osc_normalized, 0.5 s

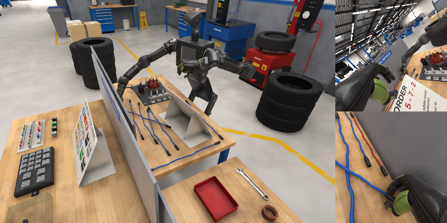R 700 -200 845, 2 1 -100, 97 25 2, 26, tips 15 26 124, 24 67 125, 6 67 126, -10 40 66, -22 39 60. L 440 248 1203, 20 -41 -89, -40 79 -45, 26, tips 15 -26 124, 24 -67 125, 6 -67 125, -10 -40 66, -21 -39 60. Base. Camera 1277 968 1708, -56 -58 -59, -72 70 0

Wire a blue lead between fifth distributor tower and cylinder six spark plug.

[0.001, -0.001, -0.009, 0.008, 0.012, 0.015, 0.97, 0.000, 0.039, 0.001, 0.000, -0.044, 0.006, 0.000, -0.065, 0.001, 0.000, 0.000, 0.000, 0.000, 0.000, 0.000, -0.004, 0.001, 0.002, 0.000, 0.000, 0.000, 0.45, 0.000, 0.000, 0.000, 0.000, 0.000, 0.000, 0.000, 0.000, 0.000, 0.000, 0.000, 0.000, 0.000, 0.000, 0.000, 0.000, 0.000, 0.000]
